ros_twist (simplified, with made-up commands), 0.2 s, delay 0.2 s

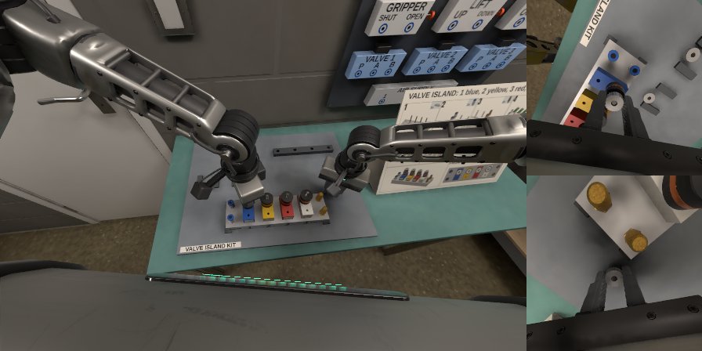R 376 -188 847, 0 0 -100, 36 93 0, 24. L 299 59 930, 0 0 -100, 87 49 0, 24. Base. Head 4 57. Camera 110 5 1329, 54 4 -84, 7 -100 0

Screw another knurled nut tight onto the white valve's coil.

right_twist: {linear: {x: 0.000, y: 0.000, z: 0.000}, angular: {x: 0.00, y: 0.00, z: 0.00}}
right_gripper: {position: 0.001}
left_twist: {linear: {x: 0.000, y: 0.000, z: 0.000}, angular: {x: 0.00, y: 0.01, z: -1.74}}
left_gripper: {position: 0.000}
cmd_vel: {linear: {x: 0.000, y: 0.000}, angular: {z: 0.00}}
head: {pan: 0.00, tilt: 0.00}
